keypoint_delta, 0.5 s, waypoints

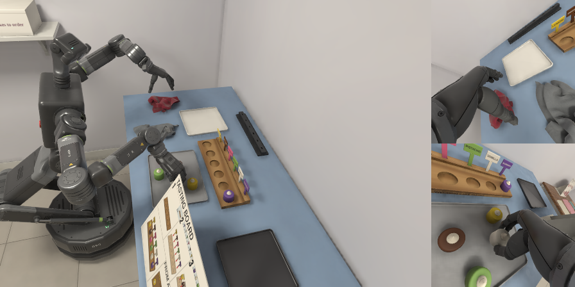R -108 895 789, 0 100 0, 88 0 -47, 36, tips 15 20 125, 24 71 125, 6 70 125, -10 41 61, -21 40 56. L -229 748 1264, 0 100 0, -92 0 -40, 96, tips 15 12 123, 21 -106 124, 4 -106 125, -13 -107 122, -28 -104 102. Base. Camera 1770, 5 66 75, 100 -7 0

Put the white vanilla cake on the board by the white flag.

R500462500512500492486500507t500504499i500499499m500499500r500500500l500499500 L500500500 B500500500
